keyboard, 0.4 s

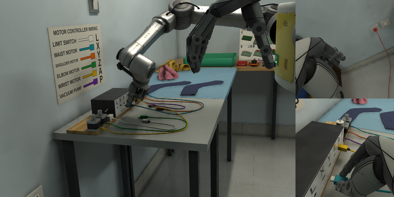R -96 342 1260, -46 87 18, 36 -1 93, 2, tips 17 38 134, 18 64 136, 7 49 68, -11 47 60. L 140 83 535, 0 100 0, 99 0 -12, 104, tips 9 10 133, 25 -112 135, 7 -113 135, -11 -113 131. Base. Camera 403, -2 25 97, 100 6 0

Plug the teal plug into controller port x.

R> a4 f1 x2
